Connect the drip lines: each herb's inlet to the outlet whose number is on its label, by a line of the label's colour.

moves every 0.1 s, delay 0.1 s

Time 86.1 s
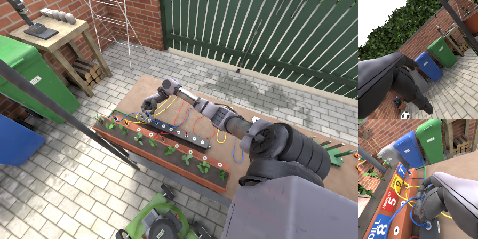C560 R454670356470551419417527548000t514540608i521554610m505545563r488543555l472540551e549632328 L407660192450583524566554448096t515512623i526395624m505394625r484394622l460398603e515640125 E437560

R500514501
R500506501t502508496i499491495
Rt502505498i500494497
Rt502504498i500495497
R500500500500500500500r500500501
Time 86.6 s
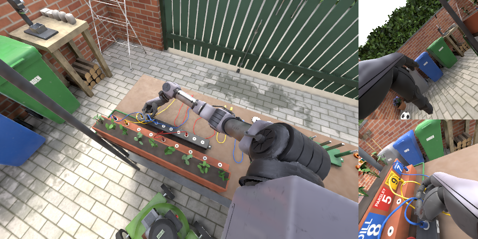C560 R454676356469550419417527548000t514540608i521554610m505545563r488543555l472540551e546633326 L407660191450583524566554448096t515512623i526395624m505394625r484394622l460398603e515639125 E437560

Rm500500501l500500501
R500502500499500499500r500499502
R500504501499500498500
R499505501
R499505500
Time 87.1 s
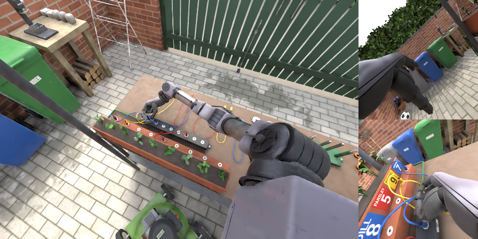C560 R454677356470549418417529548000t514540608i521554610m505545564r488542557l472540552e545633326 L407660191450583524566554448096t515512623i526395624m505394625r484394622l460398603e515639125 E437560

R500507499
R501508499
R501509499t502505498m500500501
R501510498t502506498i500495497
R502511498i500494497
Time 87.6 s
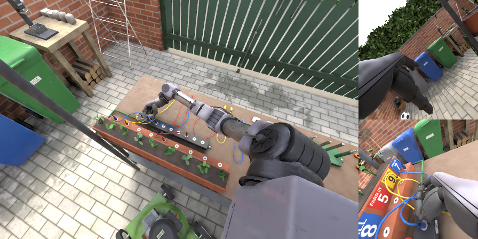C560 R453679356470550418417529548000t515539608i521554610m505545564r488542558l472540552e544634326 L407660192450583524566554448096t515512623i526395624m505394625r484394622l460398603e515639125 E437560

R503511497t501508497i500493496m500500499r500501499
R502508498
Rt501509496i500492495
R502503498t501510496i500491495
R502498499i499491494
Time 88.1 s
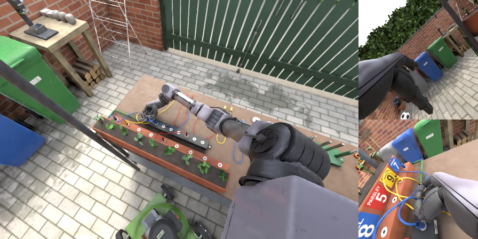C560 R453681356470550419417529548000t516538607i521554610m505545564r488543557l472540552e543634325 L407660192450583524566554448096t515512623i526395624m505394625r484394622l460398603e515640125 E437560

R501496500t501511496i499490494
hold
Ri499491494m500500499r500500499l500500499
Rt502510495i499490493
hold
R500500500t502506496i500493495m500500502r500499502l500500501
Rt501499499i500500498m500499507r500498506l500499504
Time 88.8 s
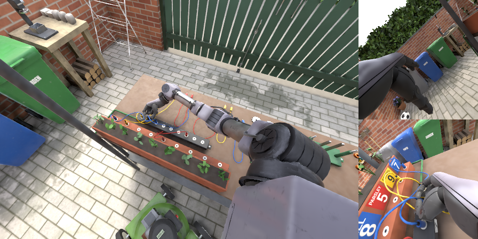C560 R454680356470550418417529548000t515540608i521554610m505545563r488543556l472540551e544633326 L407660191450583524566554448096t515512623i526395624m505394625r484394622l460398603e515639125 E437560

R500500501t501493500i501506499m500500508r500499507l501498508
R501498502t501492501i501506500m500500506r500499506
R503492505t500493501i500505501m500500505r500499505
R507485507501500499500t500497500
R520478515509501494500l500500501
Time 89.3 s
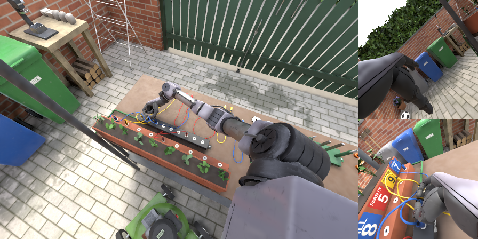C560 R454678357470550419417529548005t515532608i522560610m505544573r489540565l473538559e544633326 L407660191450583524566554448096t515512623i526395624m505394625r484394622l460398603e515639125 E437560

R534474521518502489500
R544477523524503485500
R546485521526504483500
R545492519528504482500
R546496518529504482500
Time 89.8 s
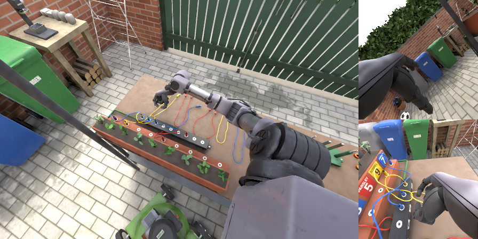C560 R474668369482582445427527563006t516532608i522561610m505544574r489540566l473538560e565628331 L407660192450583524566554448096t515512623i526395624m505394625r484394622l460398603e515639125 E437560

R545500517528503483500
R545503517527503482500
R545507516528504482500
R544510515528504482500
R544513513527503482500
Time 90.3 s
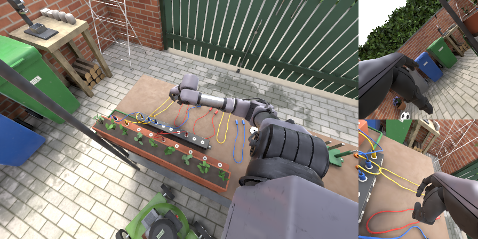C560 R499670380510599493438511578006t516532608i522561610m505544574r489540566l473538560e583622330 L407660192450583524566554448096t515512623i526395624m505394625r484394622l460398603e515639125 E437560

R543516513527504482500
R540519512526504483500
R535522510524503485500
R527523508518502488500
R519523505511502492500
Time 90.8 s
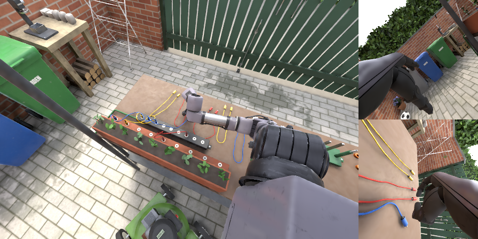C560 R520678388537586535444491582006t516532608i522561610m505544574r489540566l473538560e588633315 L407660191450583524566554448096t515512623i526395624m505394625r484394622l460398603e515639125 E437560

R510518503506501496500
R505512501
R502506500
hold
hold
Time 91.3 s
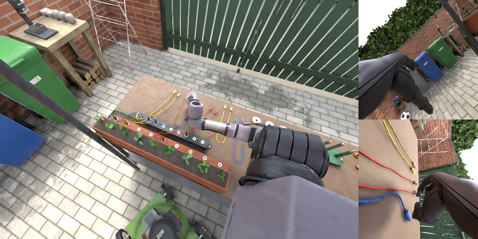C560 R524684389542581541444487582006t516532608i522561610m505544574r489540566l473538560e587637308 L407660191450583524566554448096t515512623i526395624m505394625r484394622l460398603e515639125 E437560

hold
hold
R504505500501510498500
R508511500502520496500
R508514498502525495500
R509513497503525494500
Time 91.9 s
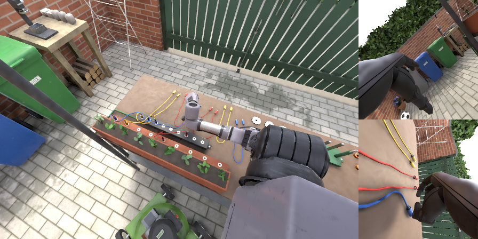C560 R527687389551579534459488590006t516532608i522561610m505544574r489540566l473538560e581641306 L407660191450583524566554448096t515512623i526395624m505394625r484394622l460398603e515639125 E437560

R507511498503521495500
R505510498502515496500t500502501i500498500
R503509499501508498500t500502500i500498499
R502509500t501505498i500495497m500500498r500500498l500500498
R501507501500501500500t500502500i500497500m500499500r500499500l500499500
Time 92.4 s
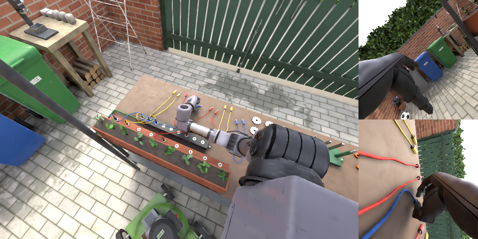C560 R530692387564574520485486598003t516533608i522559609m505544574r489540566l473538560e566646303 L407660192450583524566554448096t515512623i526395624m505394625r484394622l460398603e515640125 E437560

R500505500t500503500i500497501r500500501
Ri500497501m500500501r500500501l500500501
Rt500503500i500496500
Rt500503500i500495500
Rt500501499i500499499
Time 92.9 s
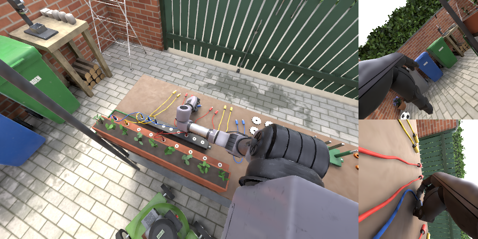C560 R530694388564574520485486598000t516537608i521554609m505544574r489540566l473538560e565647303 L407660192450583524566554448096t515512623i526395624m505394625r484394622l460398603e515639125 E437560

R500500499t501505498i500495497m500500498r500500498l500500498
R499492498t501510495i499491494m500500497r500500497
R495480496499499501500t501507497i500493496m500500497r500500497l500500497
R483465489495498505500t501504498i500495498m500500497r500500497
R471456479491496510500t501505498m500500497r500500497l500500498
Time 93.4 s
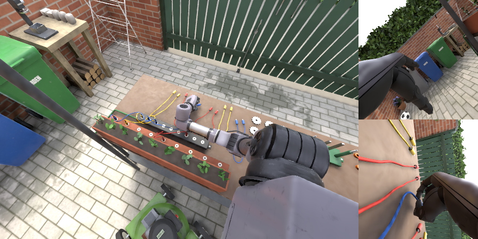C560 R528688386562576520484487598000t515538608i521554610m505544571r489540563l473538557e566646303 L407660191450583524566554448096t515512623i526395624m505394625r484394622l460398603e515639125 E437560

R460454471486494514500t501506497i499494496m500500497r500500497l500500498
R454457466482493518500t502507497i500493496m500500497r500500497l500500498
R450462463479492521500t502508496i499492495m500500497r500501497l500500498
R449466461478491522500t502509496i499491494m500500497l500501498
R449470460477491523500t502509496i499490494m500500497r500501498l500501498
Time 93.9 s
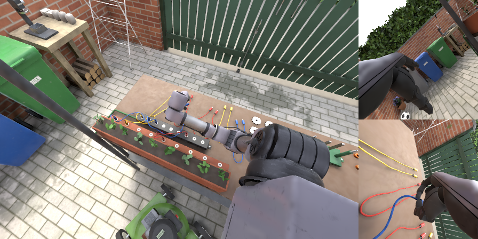C560 R505667369535594501473509596000t515539608i521553610m505544566r488541558l473538554e564645307 L407660192450583524566554448096t515512623i526395624m505394625r484394622l460398603e515639125 E437560

R450473461476491524500m500501498r500501498l500501498
R452478463475491525500m500501498r500501499
R455482464475490525500t502509496r500502499l500501499
R459487465475490525500
R462491466475490526500
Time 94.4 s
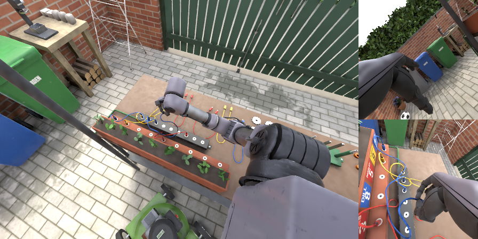C560 R479656347497593463448530580000t514539608i521553610m505545563r488543556l472539551e561640316 L407660192450583524566554448096t515512623i526395624m505394625r484394622l460398603e515639125 E437560

R466498469475491526500
R470504473475491525500
R476514477475491524500
R482522483478493522500
R489530490485496516500
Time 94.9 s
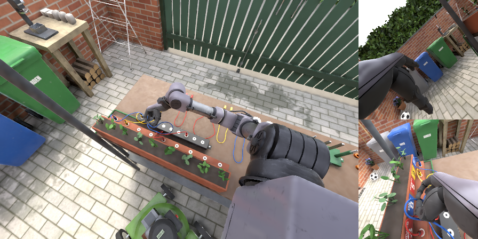C560 R462657331474561426422532554000t514539608i521553610m505545562r488543556l472540551e570635322 L407660192450583524566554448096t515512623i526395624m505394625r484394622l460398603e515639125 E437560

R494532495492499509500t502508497i499492495l500501500
R498524498t502504498i500495497m500500501r500499501
R499513500m500499503r500499503l500499502
R500505501500500500500m500499504r500498504l500499503
hold
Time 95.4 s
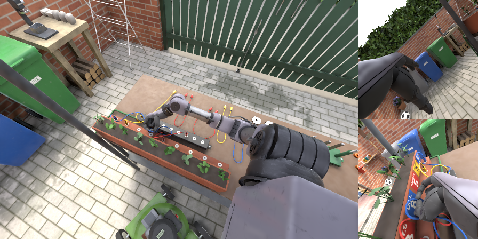C560 R460668329469550419417528549000t514539608i521553610m505544565r488542558l472539552e568639317 L407660192450583524566554448096t515512623i526395624m505394625r484394622l460398603e515639125 E437560

Rm500500501r500501500l500500501
Rm500501499r500501498l500500499
R500500500499500500500m500501498l500500498
R500501500492500497500
R500502500486500495500
R500502500489500497500
R501504500
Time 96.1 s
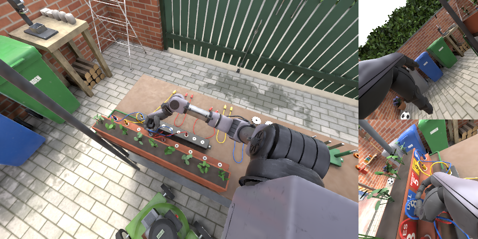C560 R460668328471542414418535545000t514539608i521553610m505545564r488542558l472539552e566639318 L407660191450583524566554448096t515512623i526395624m505394625r484394622l460398603e515639125 E437560

R501505500
R500506500
R500507500t502505498i499494496m500500499r500501499l500501499
R501509499i500495497
R501510499500500499500i499494497
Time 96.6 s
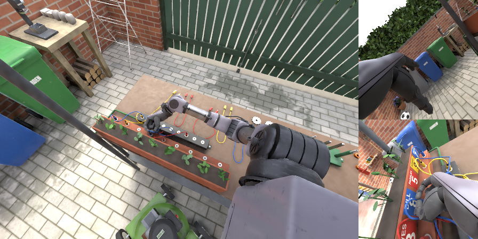C560 R460670328471539412418538544000t514539608i521553610m505545564r488542557l472540552e565639317 L407660192450583524566554448096t515512623i526395624m505394625r484394622l460398603e515639125 E437560

R502511499t502507497i500493496m500500499r500500499
R503512499t501508497i499492495
R504513499t501510496
R504512499i499491494
R504509499t500511496
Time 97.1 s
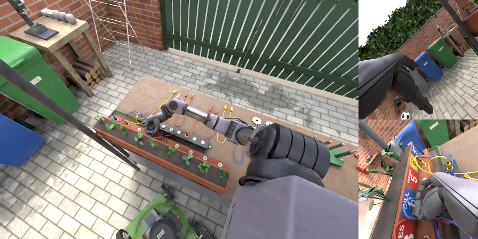C560 R460673328471540413418537544000t517538608i521552610m505545563r488543556l472540551e565640315 L407660192450583524566554448096t515512623i526395624m505394625r484394622l460398603e516640125 E437560

R504503500
R503497502
R502496502
hold
Ri499489493
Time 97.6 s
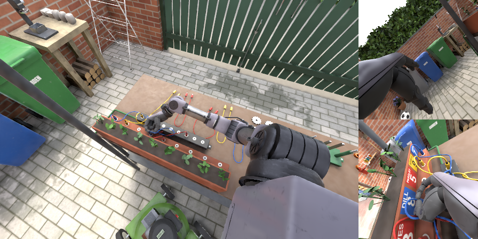C560 R460672328472540413419538544000t514539608i521553610m505545563r488543556l472540551e565640316 L407660191450583524566554448096t515512623i526395624m505394625r484394622l460398603e515639125 E437560

Rt503510495
Ri499490493
R500500501t502506497i499494495m500500502r500499502l500499501
Rt501498499i500502498m500499506r500499505l500499504
R500500502t501493500i500507499m500497509r500497507l501497506
R501498503t502492501i501507500m500499508r500498508l501498506
R503492506t501494501m500501505r500499507l500499504
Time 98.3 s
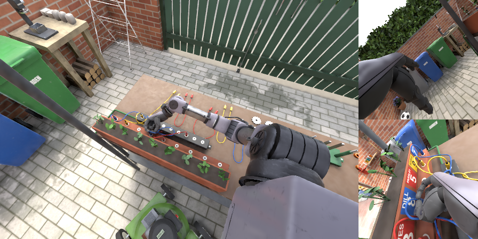C560 R460672328472539413418538544000t514538607i522555609m505544567r488542559l473539554e565640316 L407660191450583524566554448096t515512623i526395624m505394625r484394622l460398603e515639125 E437560

R506486511501500499500t500498500r500500506
R512479525510500495500r500500503
R517477537519500491500m500500501r500500499l500500501
R520481545526500488500
R521489546528499487500r500500498
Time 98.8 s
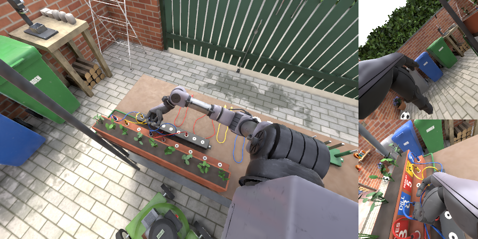C560 R464666336474549417420538547005t516532608i522561610m505544574r489540569l473537559e569633325 L407660191450583524566554448096t515512623i526395624m505394625r484394622l460398603e515639125 E437560

R521495545529499486500
R520500544529499485500
R519503543529500485500
R519506542530500485500
R520508542530499485500
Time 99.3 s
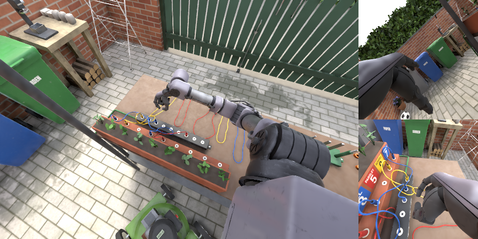C560 R476663364493590457429526565005t515532608i522561610m505544574r489540566l473537560e569629330 L407660192450583524566554448096t515512623i526395624m505394625r484394622l460398603e515639125 E437560

R519510541529499485500
R518513541530499485500
R518516539530500485500
R518519538530500485500
R518521538530499486500
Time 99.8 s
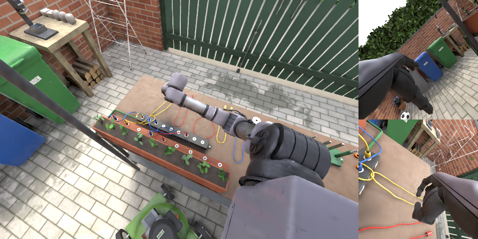C560 R487669388519598508433507574005t515532608i522561610m505544574r489540566l473537560e561637322 L407660192450583524566554448096t515512623i526395624m505394625r484394622l460398603e515639125 E437560

R516523534528499486500
R514524529525499487500
R509525521519499491500
R506523514512499494500
R503517507
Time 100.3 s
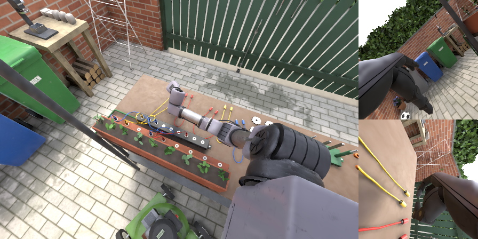C560 R496678406538579547432489573005t515532608i522561610m505544574r489540566l473537560e556643313 L407660191450583524566554448096t515512623i526395624m505394625r484394622l460398603e515639125 E437560

R501511502
hold
hold
hold
hold
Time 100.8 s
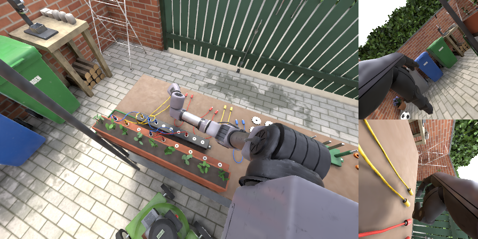C560 R497684409540575553431486571005t515532608i522561610m505544574r489540566l473537560e555643312 L407660191450583524566554448096t515512623i526395624m505394625r484394622l460398603e515639125 E437560

R500511500
R500521499t500501501i500498500
R499523499t500502500i500498499
R499519499t501505499i500496498m500500498r500501498l500500498
R499513500t500502500i500497500m500500499r500501500l500501500
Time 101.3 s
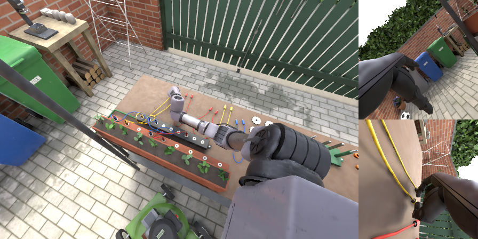C560 R497691408540575553431487571003t515533608i522559609m505544574r489540566l473537560e552644311 L407660191450583524566554448096t515512623i526395624m505394625r484394622l460398603e515639125 E437560

R500507500t500503500i500496501m500500501r500500501l500500501
Rt500503501i500496501m500500501l500500501
R501501500i500495500
Rt500504500i500495500
Rt500502498i500497498r500500499
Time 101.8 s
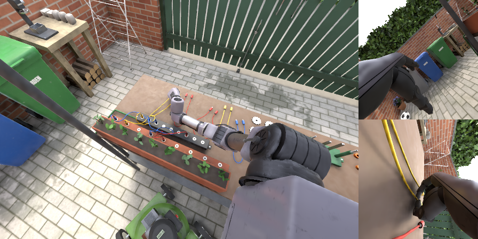C560 R496694408540575553431486571000t516537609i521554610m505544574r489540567l473538560e551644310 L407660192450583524566554448096t515512623i526395624m505394625r484394622l460398603e515639125 E437560

R501501499t501507496i500493496m500500497r500500497l500500498
R501493498t501511494i499490493
R500482496m500500497r500500497l500500497
R497467489495500503500t502508497i500492496m500500497r500500497
R493458479488500507500t502504499i500495498m500500497r500500497l500500498
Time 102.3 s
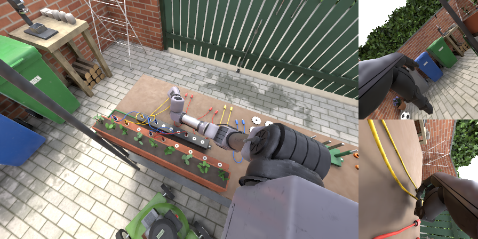C560 R497689407540575553431487571000t514539608i521553609m505544571r489540563l473538557e553644311 L407660191450583524566554448096t515512623i526395624m505394625r484394622l460398603e515639125 E437560

R490457467481499511500t502504498i500495497m500500497r500500497l500500498
R488462461476499513500t502506497i499494496m500500497r500500497l500500498
R487466457472498514500t502507496i499493495m500500497l500500498
R486471456470498515500t502508496i499492495m500500497r500501498l500501498
R487476457470498516500t502509495i499491494m500500497r500501498l500501498
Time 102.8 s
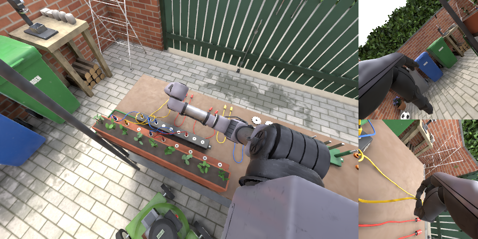C560 R490669387520596520431499572000t514539608i521553610m505544566r489540558l473538554e564640317 L407660191450583524566554448096t515512623i526395624m505394625r484394622l460398603e515639125 E437560

R488481459470499515500t503510495i499490494m500501498l500501498
R488485461469499515500m500501498r500501499
R488488463469499516500l500501499
R489492466470499516500r500501499
R489496467469499516500
